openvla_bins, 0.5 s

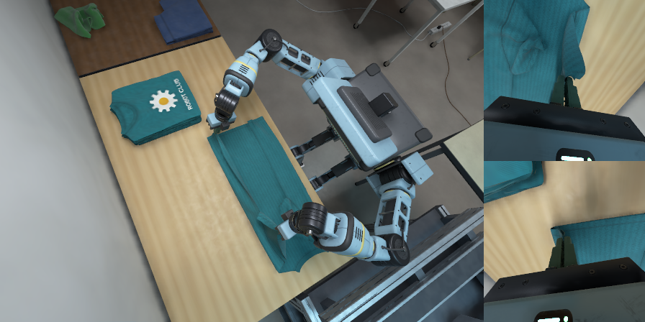R -110 -134 1024, -28 39 88, 85 -34 42, 3. L 141 241 825, -27 39 88, -81 40 -42, 4. Base. Camera 1005, 12 -32 -94

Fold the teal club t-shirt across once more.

141 123 138 113 102 135 13 161 117 154 133 96 101 14 128 128 128
